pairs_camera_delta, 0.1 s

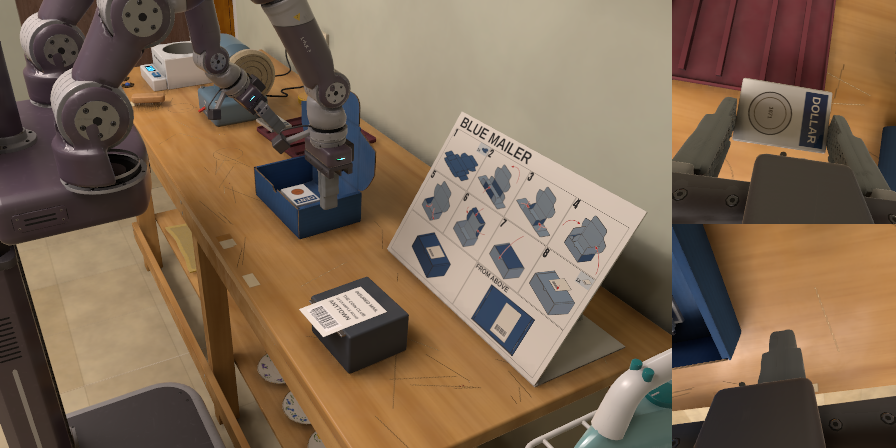R -14 -43 1247, 1 86 52, 48 45 -75, 0. L -161 -253 1611, 50 49 71, 54 47 -70, 81. Base. Camera 724, 0 -86 -52

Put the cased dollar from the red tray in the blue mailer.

R: position x=+0 y=+0 z=+0 rotation rx=+0.0 ry=+0.0 rz=+0.0 | L: position x=-32 y=+15 z=-36 rotation rx=+0.0 ry=+0.5 rz=+0.9 grip=-8 | base forward=+0 left=+0 turn_left=+0.0
